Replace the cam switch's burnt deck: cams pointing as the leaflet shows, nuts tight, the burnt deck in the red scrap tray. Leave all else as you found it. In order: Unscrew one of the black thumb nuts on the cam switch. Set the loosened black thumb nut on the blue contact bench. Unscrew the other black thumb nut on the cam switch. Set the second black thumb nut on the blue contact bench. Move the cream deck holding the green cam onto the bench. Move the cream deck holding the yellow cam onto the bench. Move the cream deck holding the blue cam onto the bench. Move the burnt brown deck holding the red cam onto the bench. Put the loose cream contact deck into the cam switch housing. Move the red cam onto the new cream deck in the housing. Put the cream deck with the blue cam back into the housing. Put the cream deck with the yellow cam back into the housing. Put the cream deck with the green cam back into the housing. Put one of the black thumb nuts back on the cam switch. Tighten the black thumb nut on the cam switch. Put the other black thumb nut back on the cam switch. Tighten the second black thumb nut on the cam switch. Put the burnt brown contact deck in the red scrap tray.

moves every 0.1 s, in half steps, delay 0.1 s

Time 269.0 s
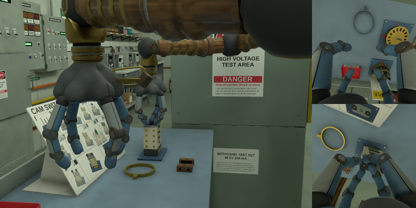C510 R494573565501600500565500576021t500479677i518490676m512520676r480512676e585500616 L469554409500600500567500426099t500559679i560500679m500441679r441500679e535492327

R504464502t500490501i513505501m495512501r489495502 L544522597e452518541
R504450502500498500500t500489502i515507503m493514503r489492503 L546522598500504500500e450522544
R515442514t500491502i512506503m493511503r491491502 L547524596e447520551
R531440536i506504502r495494501 L547524596502504501500e447520556
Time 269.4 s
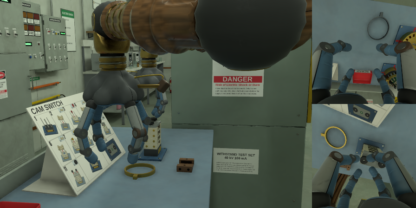C510 R494564565500600500564500577043t500468678i530496677m504531678r469505678e585496616 L478560430500600499565500424099t500559679i560500679m500441679r441500679e525495335

R550454560i503502501m497502501 L547522596
R564478576t500499500r498498500e570494543 L547522596501504498500
R569496585i501501500m499501500e579500543 L546524598501504498500
R571500586e583502540 L546524598
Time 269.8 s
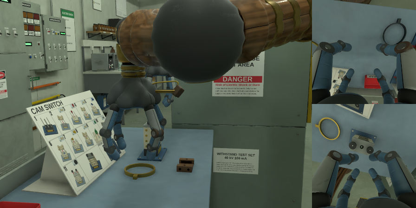C510 R505556579500600500564500577049t500466679i534499679m500534679r466501679e597492624 L488565451500600500563499423099t500559679i560500679m500441679r441500679e514499348

R571500584e583504536 L545526595502504501500
R570498583e580498532 L546524594
R565498579e578500527 L546524594502504501500
R560498571e570500521 L545526595500504500500
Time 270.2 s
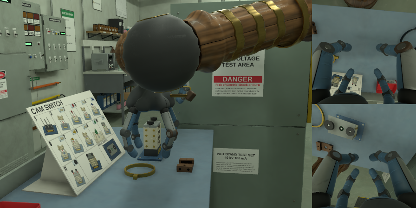C510 R520557598500600500564500577050t500465679i534500678m500535679r465500679e616492633 L498571472500600500562500421099t500559679i560500679m500441679r441500679e503504365

R548498556e552498513 L544526594500504500500
R531500536 L544528594502504501500
R516498517 L545528593503504499500
L544530590503504499500e485524600
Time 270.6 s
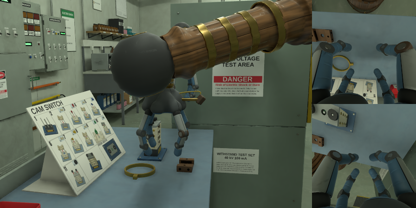C510 R529557609500600500564500577050t500465679i534500678m500535679r465500679e629492636 L507577493500600499559499420099t500559679i560500679m500441679r441500679e496509387

L544530590e488518602
L545530591502504501500e493518602
L545532593502504501500
L543532592502504501500
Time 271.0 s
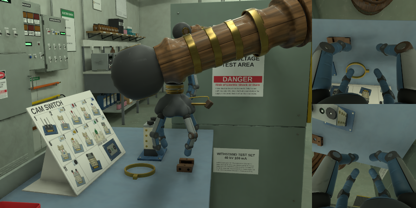C510 R529557609501600500564500577050t500465679i534500678m500535679r465500679e630492637 L517584514500600499557499418099t500559679i560500679m500441679r441500679e493514410

L540534584
L535536572504504502500e513520576
L525532551e512514556
L515526528e509512530
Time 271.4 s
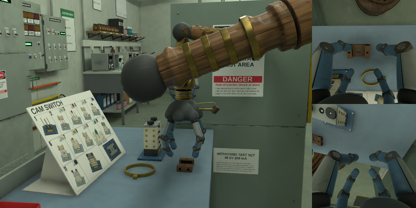C510 R529557609501600500564500577050t500465679i534500678m500535679r465500679e630492637 L525592532500600499555499416099t500559679i560500679m500441679r441500679e495519431

L506516510
hold
hold
hold
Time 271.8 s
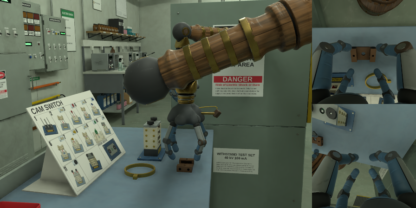C510 R529557609501600500564500577050t500465679i534500678m500535679r465500679e630492637 L526595534500600500555500416099t500559679i560500679m500441679r441500679e496521435

hold
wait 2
R499496493 L500498496
L498498495
hold
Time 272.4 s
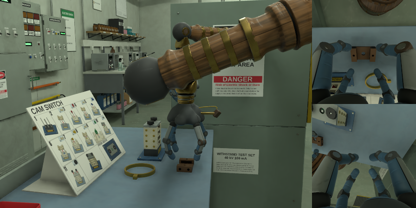C510 R529557609501600500564500577050t500465679i534500678m500535679r465500679e629492636 L526595534500600500555500416099t500559679i560500679m500441679r441500679e496521434

hold
hold
L500508500
L499520502
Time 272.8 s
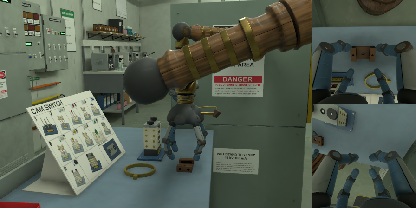C510 R529556609501600500564500577050t500465679i534500678m500535679r465500679e629492636 L526595534500600500555500416099t500559679i560500679m500441679r441500679e496520434

L500534500
L499540497
L502534496
L501522498
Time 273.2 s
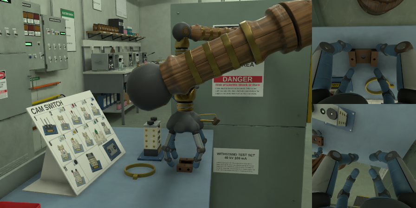C510 R529556609501600500564500577050t500465679i534500678m500535679r465500679e629492636 L526603535500600500555500416099t500559679i560500679m500441679r441500679e498524434

L501510498500502500500
hold
hold
Lt500497500i497500500m500503500r503500500
Lt500491500i491500500m500509500r509500500
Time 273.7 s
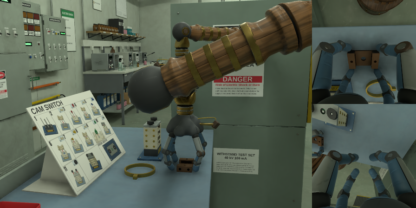C510 R529556609501600500564500577050t500465679i534500678m500535679r465500679e629492636 L525605535500600500554500416099t500559679i560500679m500441679r441500679e498526435

Lt500488500i488500500m500512500r512500500
Lt500487500i488500500m500512500r512500500
Lt500498499i498500499m500502499r502500499
Lt500496498i494500498m500506498r507501498
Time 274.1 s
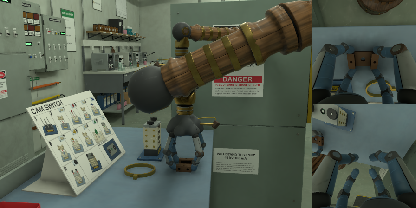C510 R529556608501600500564500577050t500465679i534500678m500535679r465500679e629492636 L525605535500600500554500416079t500548680i550500679m500450679r450499679e498526434

Lt500493497i489499496m501512496r513502496
Lt500491497i487499496m501514496r515502496
hold
L502484496m501511496
L500468496e492482503
L499448497i489497497e487472503
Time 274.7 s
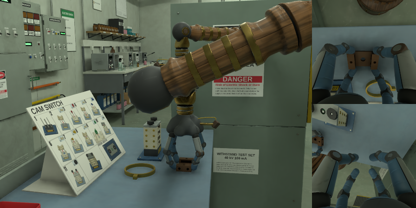C510 R529556609501600500564500577050t500465679i534500678m500535679r465500679e629492636 L526604535500600500554500416075t500548678i548501678m499453678r452499679e498525434

L495430493e486466497
L482418473r513503496e483464476
L465420450500498500500e480460451
L450446427e483470424
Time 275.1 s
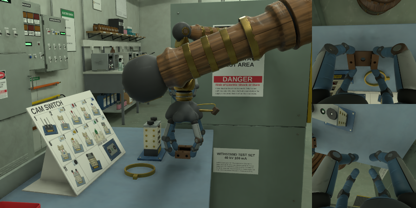C510 R529556609501600500564500577050t500465679i534500678m500535679r465500679e629492636 L524590532500600500554500416075t500548678i548501678m499453678r452499679e495518432

L440472411e491484408
L435490404m502510497r513504495e498490400
L432494404498498499500e502488400
L434496405e507488403
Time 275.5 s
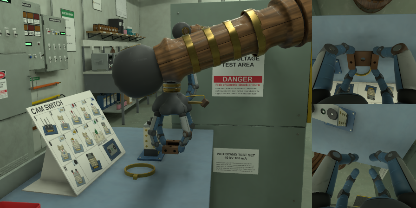C510 R529556608501600500564500577050t500465679i534500678m500535679r465500679e629492636 L511583515500600501555501416075t500548678i548501678m499453678r452499678e493513412

L436496406e512488407
L433496407e516488412
L428496409500498500500i489496497m503510497r513505496e519486420
L424498411e521486425
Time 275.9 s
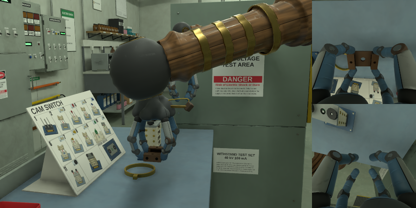C510 R529556608501600500564500577050t500465679i534500678m500535679r465500679e629492636 L496582495500600500555500417075t500548678i548501678m499453678r452499678e495511390

L423500413e520486434
L421500417497498501500e519488447
L418500419e518488453
L415500425499498502500e515488463
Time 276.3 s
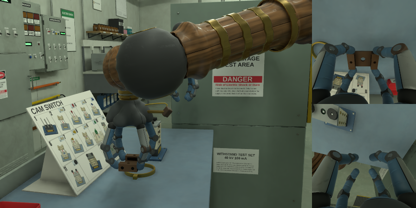C510 R529556608501600500564500577050t500465679i534500678m500535679r465500679e629492636 L479582476501600500556500417075t500548678i548501678m499453678r452500678e500508374

L413500428e512486468
L411500432500498500500e508490480
L408502435m504510497r513506496e503492490
L406504438499498502500e498492499
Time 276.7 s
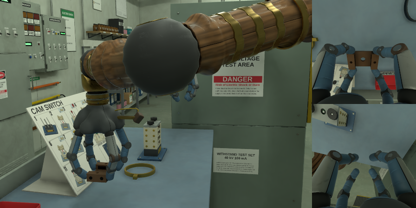C510 R529556608501600500564500577050t500465679i534500678m500535679r465500679e629492636 L459583460501600500557500418075t500548678i548501678m499453678r452500678e504505366

L404504442e494492508
L401504447e488490519
L400506451499498502500
L398506454
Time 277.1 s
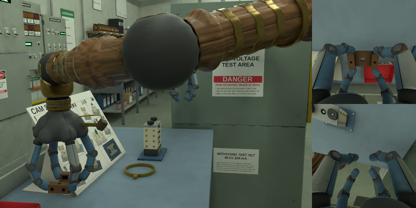C510 R529556608501600500564500577050t500465679i534500678m500535679r465500679e629492636 L438585447501600500558499418076t500548678i548501678m499453678r452500678e503503366

L399506457498498504500
L405506462
L414504469500498504500e473494561
L439504480t500491497m505510497r513507496e477494553
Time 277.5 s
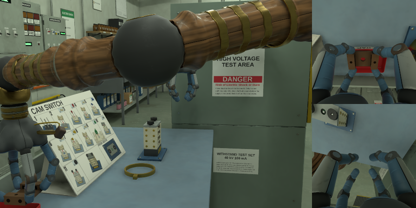C510 R529556608501600500564500577050t500465679i534500678m500535679r465500679e629492636 L415586438502600500559499419076t500548678i548501678m499453678r452500678e498503376

L463500488e484496539
L486498497
hold
L502498501
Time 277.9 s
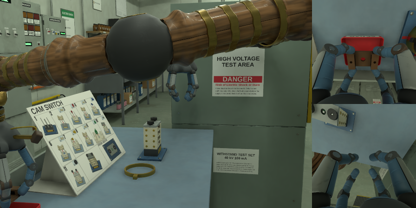C510 R529556608501600500564500577050t500465679i534500678m500535679r465500679e629492637 L405587434501600500559500419076t500548678i548501678m499453678r452500678e496502382

hold
L504500502
L504510502500498500500
L504524502
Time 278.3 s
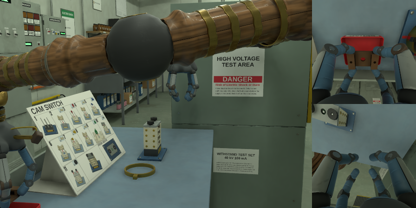C510 R529556608501600500564500577050t500465679i534500678m500535679r465500679e629492637 L405588434500600500559500419076t500548678i548501678m499453678r452500678e496502382

L506540501500498500500
L504548500
L504548500r513508496
L503542499
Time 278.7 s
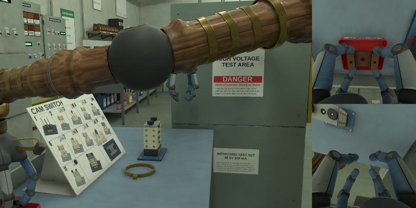C510 R529556608501600500564500577050t500465679i534500678m500535679r465500679e629492637 L406596435501600500560500420076t500548678i548501678m499453678r452500678e496507384

L503532499
L503522499
L503508499
hold
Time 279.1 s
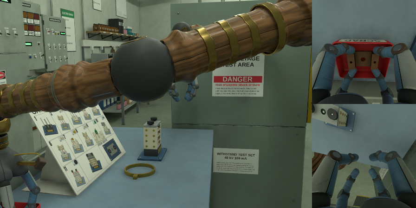C510 R529556608501600500564500577050t500465679i534500678m500535679r465500679e629492636 L406604435501600500561500420076t500548678i548501678m499453678r452500678e496511387

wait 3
Lt500496499i494498499m503505499r507504499
Lt500499500i499500500m500501500r501500500
L502498501500502500500t500501500i501500500m500499500r499500500
Lt500501500i502500500m500498500r499500500e494494515
L503488499t500502500i503500500m500497500r498501500
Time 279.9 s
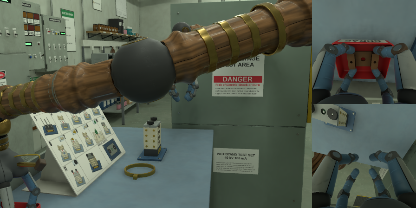C510 R529556608501600500564500577050t500465679i534500678m500535679r465500679e629492637 L406604435501600500560500420078t500549679i549501678m499452678r450500679e496511387

L503474499t500503500i504500500m501496500r497501500
L503460499499498502500t500506500i506499500m501493500r494501500
L503450499m501495500
L505436498r497500500
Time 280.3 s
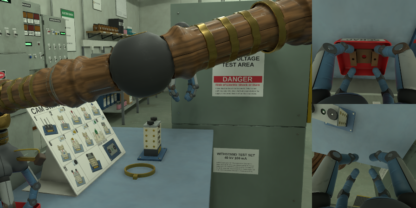C510 R529556608501600500564500577050t500465679i534500678m500535679r465500679e629492637 L406599435500600500560500420086t500553679i553501678m499448678r447500679e496508385

L505422498e491460495
L512410499e496454487
L521404498e500454478
L533404497e503454472
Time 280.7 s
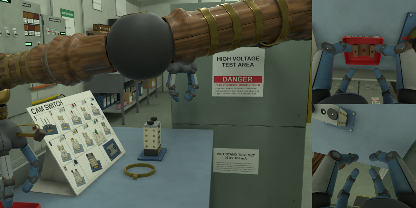C510 R529556608501600500564500577050t500465679i534500678m500535679r465500679e629492636 L407583435499600500561500420092t500556679i556500678m500445678r444500679e496500380

L538404497
L540410496
L539420495
L529440497
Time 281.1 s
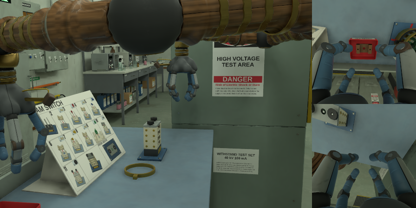C510 R529556608501600500564500577050t500465679i534500678m500535679r465500679e629492637 L414563434499600500561501420092t500556679i556500678m500445678r444500679e499490370

L518462500e496480503
L509482500
hold
L503498499
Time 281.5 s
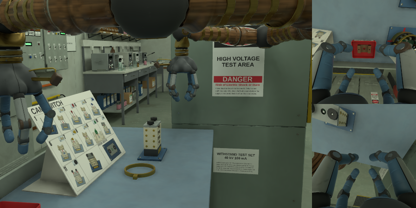C510 R529556608501600500564500577050t500465679i534500678m500535679r465500679e629492636 L418554434499600500561500420092t500556679i556500678m500445678r444500679e500486367

hold
hold
hold
L504498500
L505498503
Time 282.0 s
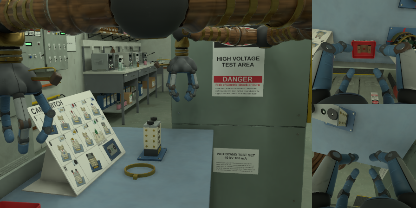C510 R529556608501600500564500577050t500465679i534500678m500535679r465500679e629492636 L418554433500600500561500420092t500556679i556500678m500445678r444500679e500486367

hold
hold
L503498499
hold
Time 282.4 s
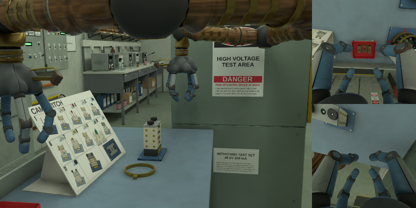C510 R529556608501600500564500577050t500465679i534500678m500535679r465500679e629492636 L418554434500600500561500420092t500556679i556500678m500445678r444500679e500486367

hold
hold
hold
hold
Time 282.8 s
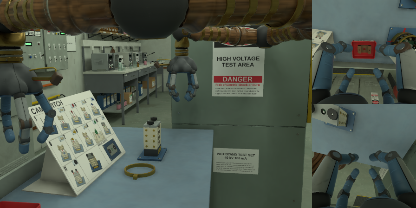C510 R529556608501600500564500577050t500465679i534500678m500535679r465500679e629492636 L418554434500600500561500420092t500556679i556500678m500445678r444500679e500486367

hold
hold
hold
hold
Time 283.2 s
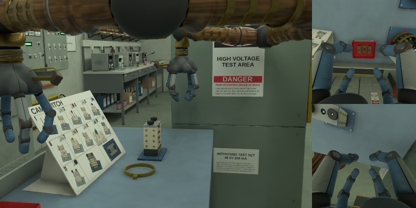C510 R529556608501600500564500577050t500465679i534500678m500535679r465500679e629492636 L418554434500600500561500420092t500556679i556500678m500445678r444500679e500486367

done
